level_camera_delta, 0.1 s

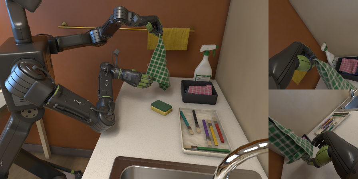R 73 426 976, 78 30 55, 58 1 -82, 47, tips 15 15 124, 21 78 125, 4 78 125, -13 78 122, -27 81 109. L 125 216 1019, 54 81 21, -71 58 -41, 0, tips 15 -44 123, 21 -56 125, 5 -46 123, -13 -48 121, -27 -49 109. Base. Camera 1483, 0 46 89, 100 0 0

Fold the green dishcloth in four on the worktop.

R505500500500502500501t500500500i500500500m500500500r500500500l500500500 L500500500500500500500t502482492i499512495m500503498r500500500l500500500 B500500500
